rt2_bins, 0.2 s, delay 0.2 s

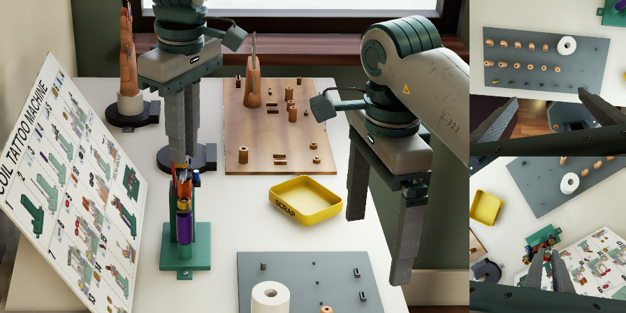R 725 -58 194, 0 0 -100, 79 62 0, 16. L 528 197 177, 0 0 -100, 0 -100 0, 128. Base. Camera 914 925 767, -23 -83 -50, -97 25 1

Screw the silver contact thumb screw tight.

0 128 128 128 128 128 51 237 128 128 128 128 128 128 0 128 128 128
